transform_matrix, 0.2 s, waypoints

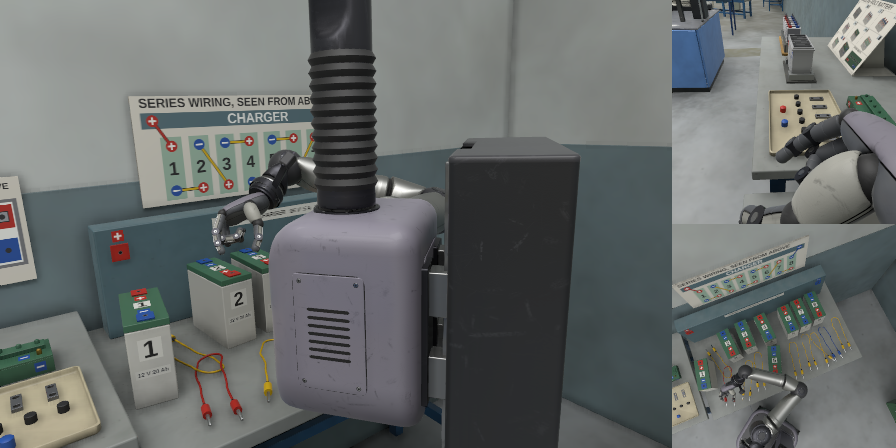R 303 -203 298, -35 64 -69, 88 48 0, 27, tips 13 12 105, 13 67 105, 5 36 63, -8 33 55. Base. Camera -94 459 503, 31 -92 -22, -95 -31 -4
matrix: -0.327 0.879 -0.347 0.303 0.606 0.477 0.637 -0.203 0.725 -0.002 -0.689 0.298; gripper: 0.027; thumb: 0.013 0.012 0.105; index: 0.013 0.067 0.105; middle: 0.005 0.036 0.063; ring: -0.008 0.033 0.055
base: 0.000 0.000 0.000

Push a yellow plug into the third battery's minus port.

matrix: -0.349 0.866 -0.357 0.298 0.607 0.499 0.618 -0.252 0.714 -0.001 -0.700 0.297; middle: 0.005 0.036 0.062
